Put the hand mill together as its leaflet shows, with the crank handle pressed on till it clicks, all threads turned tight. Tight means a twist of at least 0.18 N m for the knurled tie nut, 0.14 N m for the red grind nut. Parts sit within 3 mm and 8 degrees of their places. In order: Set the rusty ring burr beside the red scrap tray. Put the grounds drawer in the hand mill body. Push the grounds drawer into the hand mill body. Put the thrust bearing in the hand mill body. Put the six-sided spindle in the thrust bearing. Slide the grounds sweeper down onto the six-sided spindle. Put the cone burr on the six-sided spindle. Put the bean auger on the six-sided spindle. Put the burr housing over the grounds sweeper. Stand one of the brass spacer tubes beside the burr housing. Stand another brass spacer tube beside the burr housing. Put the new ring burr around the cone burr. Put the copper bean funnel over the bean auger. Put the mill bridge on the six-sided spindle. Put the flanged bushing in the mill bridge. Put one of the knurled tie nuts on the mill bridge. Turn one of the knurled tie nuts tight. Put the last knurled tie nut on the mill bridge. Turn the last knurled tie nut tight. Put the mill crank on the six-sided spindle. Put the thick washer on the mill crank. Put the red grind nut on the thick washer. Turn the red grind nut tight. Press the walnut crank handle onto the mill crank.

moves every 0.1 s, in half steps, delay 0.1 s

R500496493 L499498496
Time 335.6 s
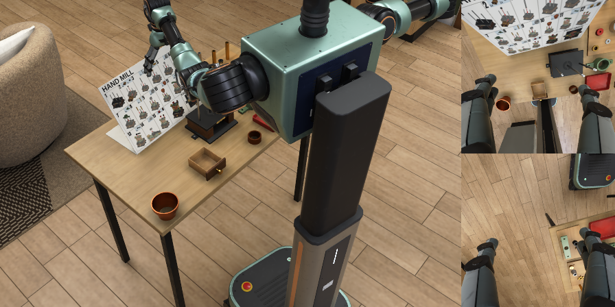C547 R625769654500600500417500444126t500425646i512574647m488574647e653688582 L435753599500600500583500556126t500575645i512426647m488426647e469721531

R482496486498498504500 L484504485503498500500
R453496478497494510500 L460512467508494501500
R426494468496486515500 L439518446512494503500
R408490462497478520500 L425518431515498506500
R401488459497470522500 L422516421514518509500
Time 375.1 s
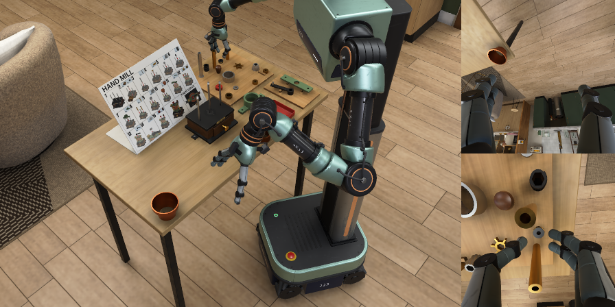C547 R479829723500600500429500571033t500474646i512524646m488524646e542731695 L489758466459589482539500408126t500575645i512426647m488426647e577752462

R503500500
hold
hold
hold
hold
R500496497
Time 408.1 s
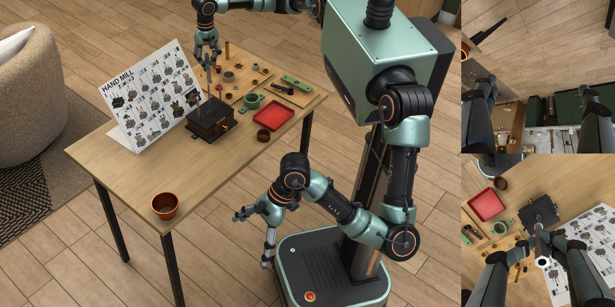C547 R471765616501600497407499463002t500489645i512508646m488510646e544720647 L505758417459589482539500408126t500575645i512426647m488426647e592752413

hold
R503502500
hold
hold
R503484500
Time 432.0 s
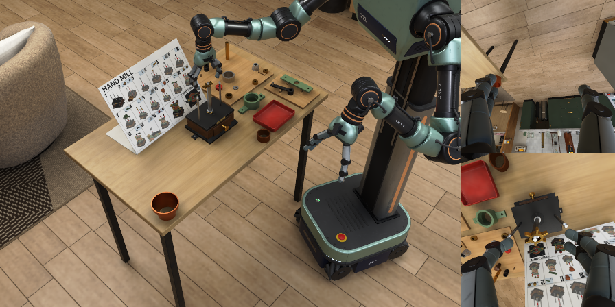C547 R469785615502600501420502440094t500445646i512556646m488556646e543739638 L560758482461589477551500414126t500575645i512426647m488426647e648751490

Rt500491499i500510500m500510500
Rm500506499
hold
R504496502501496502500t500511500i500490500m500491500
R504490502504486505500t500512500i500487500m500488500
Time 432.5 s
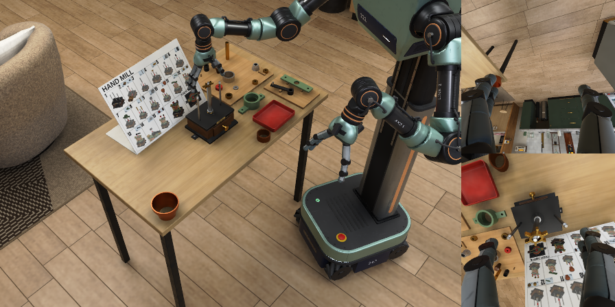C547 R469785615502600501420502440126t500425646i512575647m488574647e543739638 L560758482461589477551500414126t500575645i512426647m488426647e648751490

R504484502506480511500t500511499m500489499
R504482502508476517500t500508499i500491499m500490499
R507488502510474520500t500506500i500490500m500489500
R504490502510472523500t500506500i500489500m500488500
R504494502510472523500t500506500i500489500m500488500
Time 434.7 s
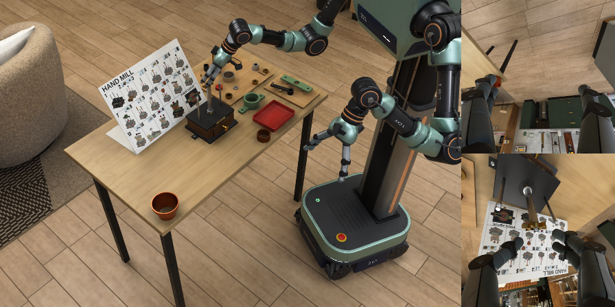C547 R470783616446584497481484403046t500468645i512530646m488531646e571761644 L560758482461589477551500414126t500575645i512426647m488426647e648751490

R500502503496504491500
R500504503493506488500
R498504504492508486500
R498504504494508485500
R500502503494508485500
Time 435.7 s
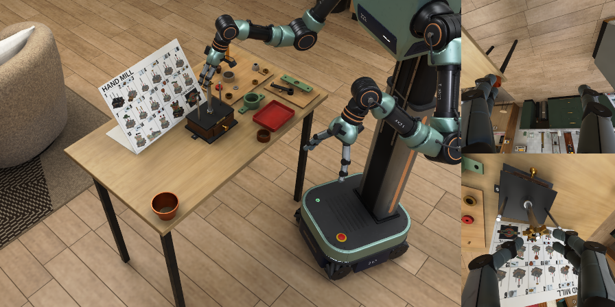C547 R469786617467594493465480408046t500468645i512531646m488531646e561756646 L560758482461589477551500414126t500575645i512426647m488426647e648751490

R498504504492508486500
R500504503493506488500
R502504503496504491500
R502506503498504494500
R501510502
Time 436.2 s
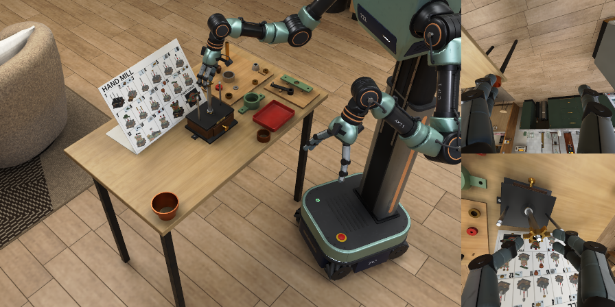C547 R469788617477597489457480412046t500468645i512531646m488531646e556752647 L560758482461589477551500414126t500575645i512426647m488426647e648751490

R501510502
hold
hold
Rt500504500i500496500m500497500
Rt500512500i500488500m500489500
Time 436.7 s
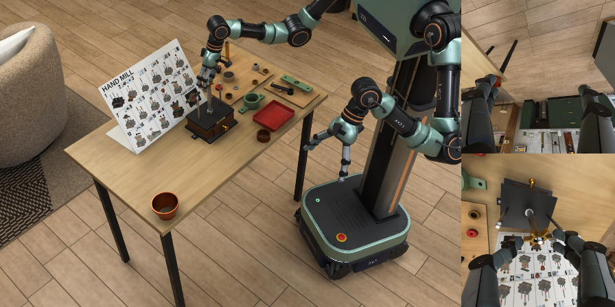C547 R469790617477597489457480412046t500468645i512531646m488531646e556752647 L560758482461589477551500414126t500575645i512426647m488426647e648751490

hold
Rt500511500i500489500m500489500
Rt500505500i500495500m500496500
Rt500499500i500499500m500496501
Rt500502499i500498499m500501500
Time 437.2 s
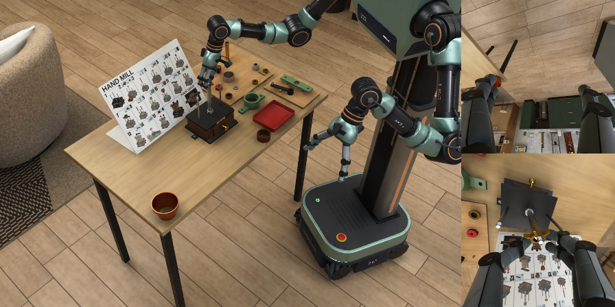C547 R469790617477597489457480412022t500480646i512520647m488519646e556752647 L560758482461589477551500414126t500575645i512426647m488426647e648751490

Rt500506498i500495498m500498499
Rt500509497i500493498m500496498
Rt500509497i500493498
Ri500492498m500496499
hold
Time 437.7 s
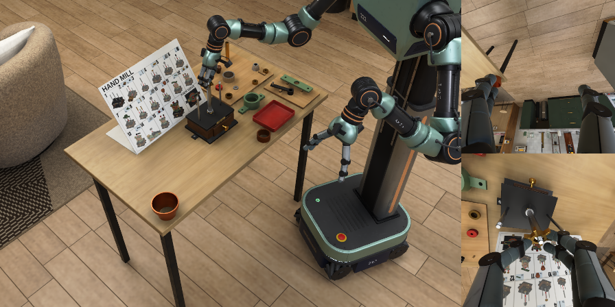C547 R469790617477597489457480412018t500482645i512519647m488515645e556752647 L560758482461589477551500414126t500575645i512426647m488426647e648751490

R502498499i500491497
hold
hold
R503498500504504505500
R504496499508508507500
R506496498509510508500
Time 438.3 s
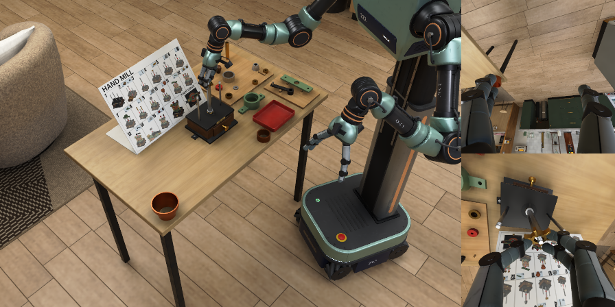C547 R469790617475597491455481413017t500482645i512519647m488513645e556753647 L560758482461589477551500414126t500575645i512426647m488426647e648751490

R504494499510510510500
R504496499510510510500
R504496499510512510500
R503496500510512510500
R503494500510510510500
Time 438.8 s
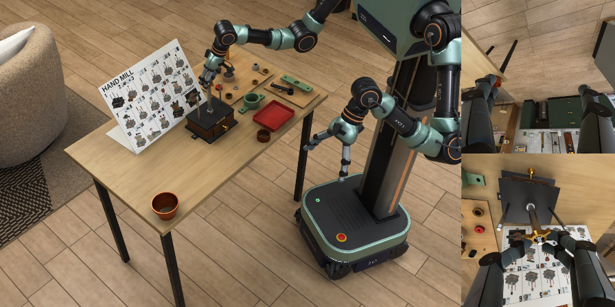C547 R469789617467594503448484416017t500482645i512519647m488513645e561755642 L560758482461589477551500414126t500575645i512426647m488426647e648751490

R506496501510510510500
R506496501510512510500
R504496499510512510500
R504496499510510510500
R504496499509508508500
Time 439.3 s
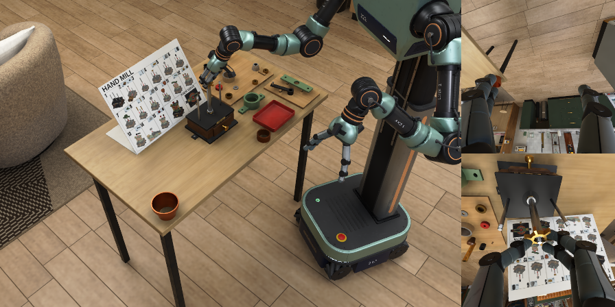C547 R470789617460590515441487420017t500482645i512519647m488513645e565757636 L560758482461589477551500414126t500575645i512426647m488426647e648751490

R504496502508508507500
hold
R502498503501502502500
R501498502
hold
hold
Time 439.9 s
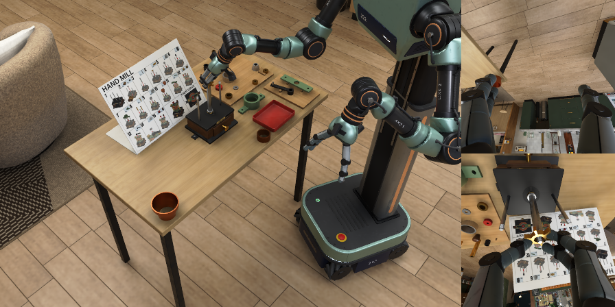C547 R470788617457588521438488422017t500482645i512519647m488513645e567757632 L560758482461589477551500414126t500575645i512426647m488426647e648751490

hold
R503500500502500503500
R503504500505500506500
R503506500
R503504500502498503500
R501504502
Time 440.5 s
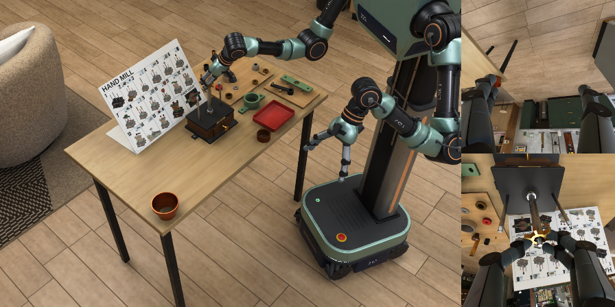C547 R470789617454586523438488422017t500482645i512519647m488513645e569758631 L560758482461589477551500414126t500575645i512426647m488426647e648751490

R501504502
R501502502
hold
hold
hold
R501510502500508500500
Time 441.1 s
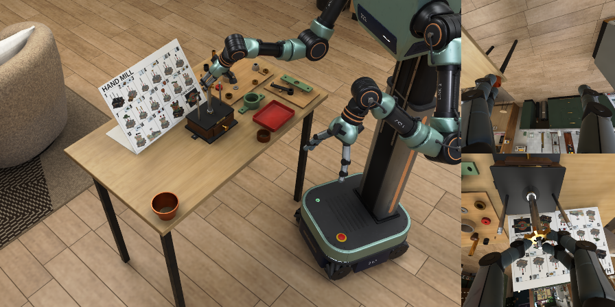C547 R470790616454586523439488422017t500482645i512519647m488513645e570758631 L560758482461589477551500414126t500575645i512426647m488426647e648751490

R501524502500516500500
R501532502500516500500t500506499i500490497
R503534500500514500500
R503542500
R501550502
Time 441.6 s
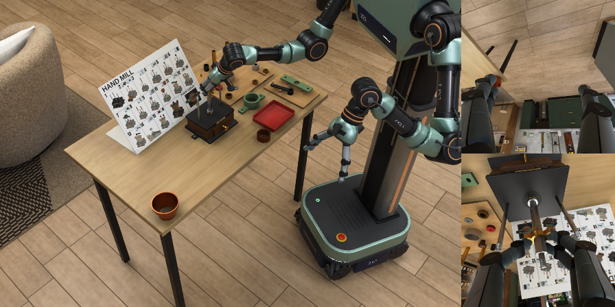C547 R470798616457586529430489429017t500482645i512519647m488513645e569757630 L560758482461589477551500414126t500575645i512426647m488426647e648751490

R502554503t500507498i500489497m500499500
R502554503
R502554503
R501554502
R501544502
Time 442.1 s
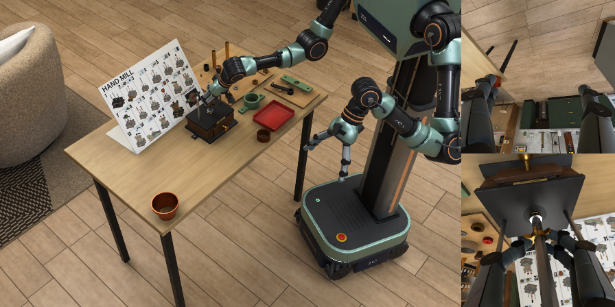C547 R470813617457586529430489429017t500482645i512519647m488513645e569758631 L560758482461589477551500414126t500575645i512426647m488426647e648751490

R501532502
R501522502
R502514503
R502506503
hold
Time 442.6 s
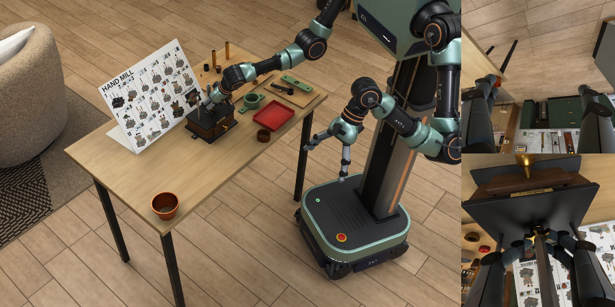C547 R470821617457586529430489429017t500482646i512519647m488513645e568757631 L560758482461589477551500414126t500575645i512426647m488426647e648751490

hold
Rt500503499i500494498
R501496502t500499500i500499500
Rt500498500i500501500m500502500
Rt500497500i500503500m500503500
Rt500497500i500504500m500505500
R503496500t500492500i500507500m500509501
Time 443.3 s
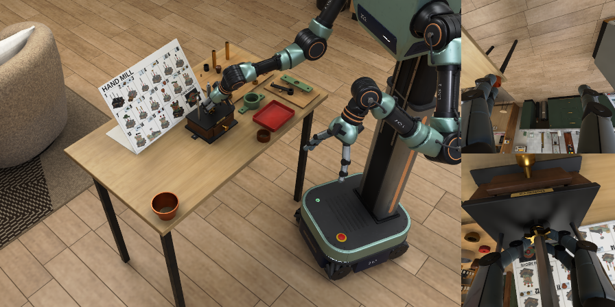C547 R470820617457586529430489429021t500480646i512522647m488514645e568757631 L560758482461589477551500414126t500575645i512426647m488426647e648751490

R509490498t500491500m500511502
R514480495i500504499m500510501
R520462490t500497500m500506501
R526448485t500498500i500502500m500505501
R534446485498494497500t500497500i500503500m500505501
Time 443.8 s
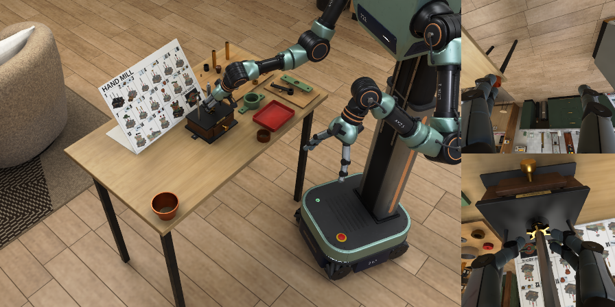C547 R473815615457586528430488429039t500471646i512528647m488526646e571758630 L560758482461589477551500414126t500575645i512426647m488426647e648751490

R538450494496488491500i500503500m500504500
R552460516491484484500
R562470539489484478500
R567480565489486478500
R562490581490494480500
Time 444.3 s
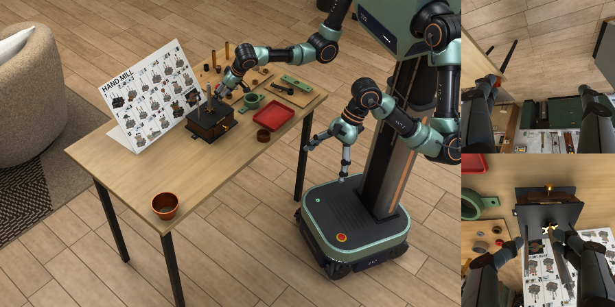C547 R486804617465592518438491422046t500468646i512531647m488531646e580763634 L560758482461589477551500414126t500575645i512426647m488426647e648751490

R557500592492500483500
R548504594494504485500
R545508596495508486500
R542512599494510489500
R540518600494512489500
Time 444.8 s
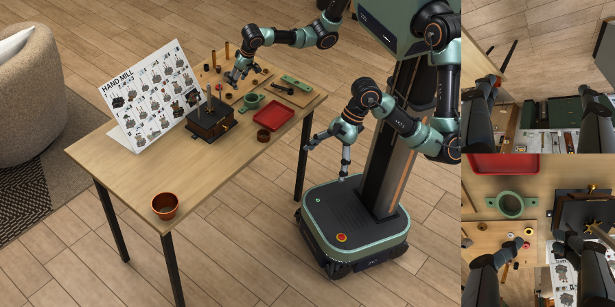C547 R500805641478597512436494424046t500468646i512531647m488531646e585766661 L560758482461589477551500414126t500575645i512426647m488426647e648751490

R538520599494514489500
R535522596496516491500
R532526596494516492500
R531528597494516492500
R531530597494518492500
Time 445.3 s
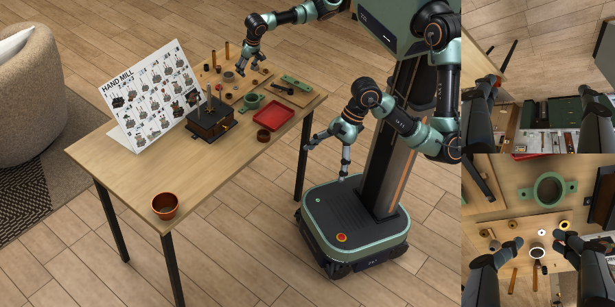C547 R510812667487599509426497433046t500468646i512531647m488531646e589754694 L560758482461589477551500414126t500575645i512426647m488426647e648751490

R530532595494520492500
R527534595492520493500
R526536593492518493500
R526536593492520493500
R524534585494518495500
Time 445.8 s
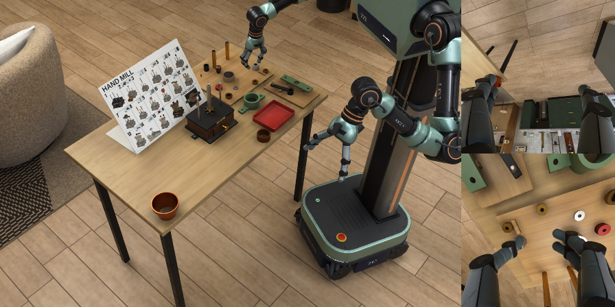C547 R517821693496600504415499448046t500468646i512531647m488531646e590736714 L560758483461589477551500414126t500575645i512426647m488426647e647752490

R519532571495516496500
R515530556495514496500
R512524539496510495500
R508512521499506498500
hold
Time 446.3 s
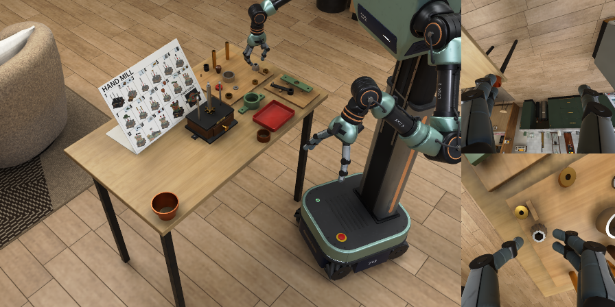C547 R521829708500600500409500459046t500468646i512531647m488531646e590732717 L560758483461589477551500414126t500575645i512426647m488426647e647752490

hold
hold
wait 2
R502498499
R500498497
hold
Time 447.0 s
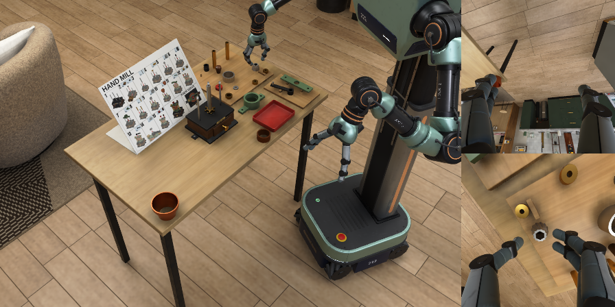C547 R521829709500600500409500460046t500468646i512531647m488531646e590732717 L560758483461589477551500414126t500575645i512426647m488426647e647752490

hold
hold
R502504499500506500500
R502510499500512500500
R500512497500514500500
R502512499500514500500
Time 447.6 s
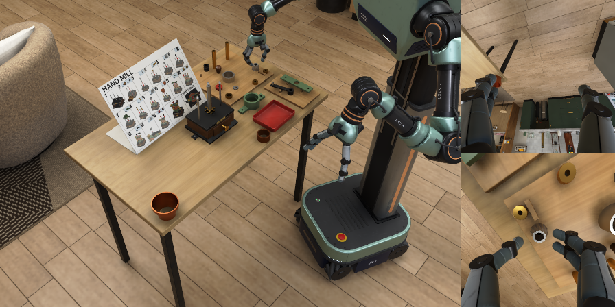C547 R521831708500600500407500463046t500468646i512531647m488531646e590733716 L560758483461589477551500414126t500575645i512426647m488426647e647752490

R500512500500514500500
R502512499500514500500
R503516500500510500500
R503520500500506500500t500505500i500496500m500496500
R502518499i500495500m500495500
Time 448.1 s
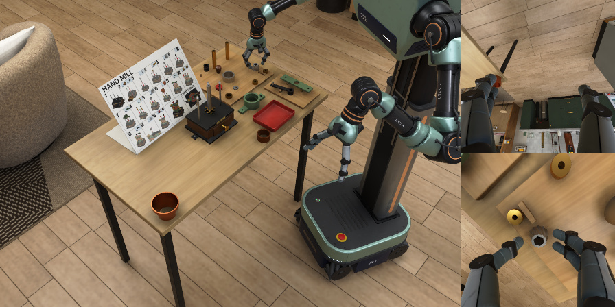C547 R521835708500600500403500475046t500468646i512531647m488531646e590738713 L560758483461589477551500414126t500575645i512426647m488426647e647752490

R502514499t500506500i500495500
Rt500506500i500495500m500495500
Rt500506500i500495500m500495500
Rt500506500i500495500m500495500
Rt500506500i500495500m500495500
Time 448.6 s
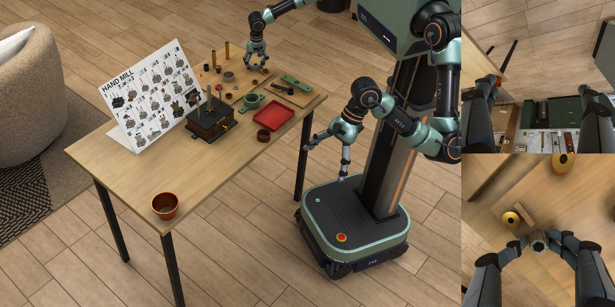C547 R521838708500600500403500476033t500475646i512525647m488525646e590741710 L560758482461589477551500414126t500575645i512426647m488426647e647752490

Rt500500499i500495500m500499500
Rt500505498i500497499m500497499
Rt500513495i500492497m500491497
Rt500521492i500486495m500486495
Rt500522491i500484494m500484495
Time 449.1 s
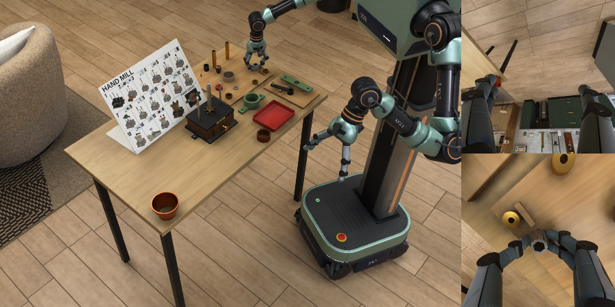C547 R521838708500600500403500476025t500479645i512521647m488521646e590741710 L560758482461589477551500414126t500575645i512426647m488426647e647752490

hold
R503488500i500483494m500484495
R501478502
R500472500
R502472499
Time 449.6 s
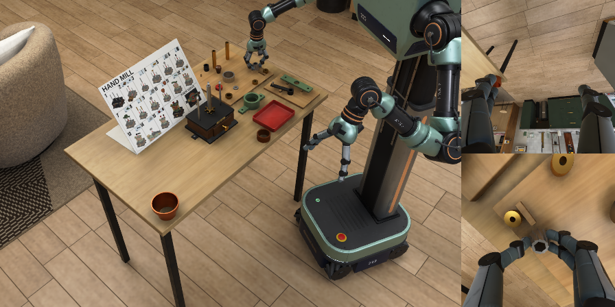C547 R521836708500600500403500476023t500481645i512520646m488521646e590739712 L560758483461589477551500414126t500575645i512426647m488426647e647752490

R503482500
hold
R502496499
R502496499
R500494497
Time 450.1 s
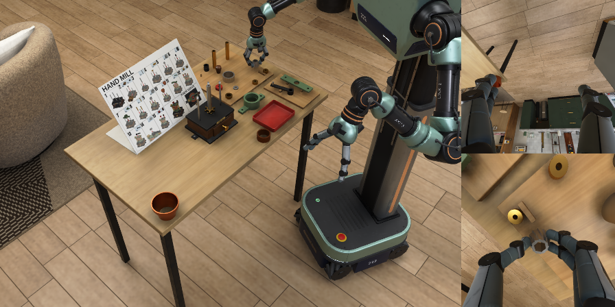C547 R521833708500600500403500476023t500481645i512520646m488521646e590736714 L560758483461589477551500414126t500575645i512426647m488426647e647752490

R490480480500494500500
R476462458500486500500
R464450439500482500500
R459446426500480500500
R454444419501480502500
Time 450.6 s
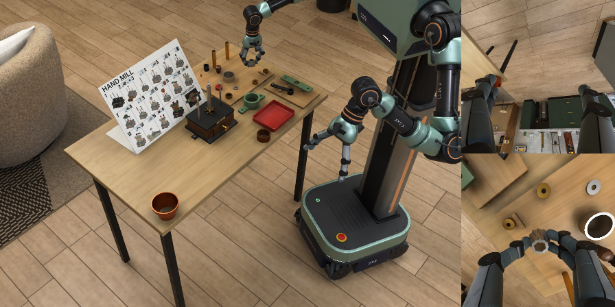C547 R515825698500600500406500466023t500481645i512520646m488521646e588736713 L560758483461589477551500414126t500575645i512426647m488426647e647752490

R451444419500480503500
R452444421500480500500
R452444421500480500500
R453446418500480500500
R452446416500480500500
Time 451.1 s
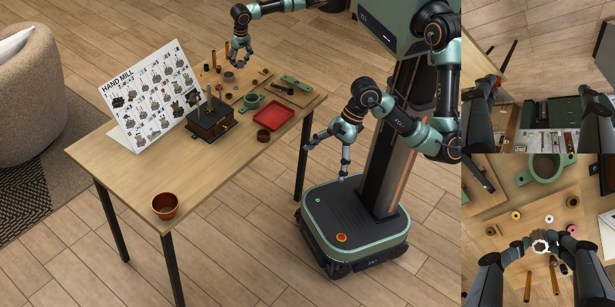C547 R501811677500600500414500449023t500481645i512520646m488521646e579746701 L560758483461589477551500414126t500575645i512426647m488426647e647752490

R452446421500482500500
R451444419498484501500
R454448422500486500500
R453446418501486502500
R453446418501488502500
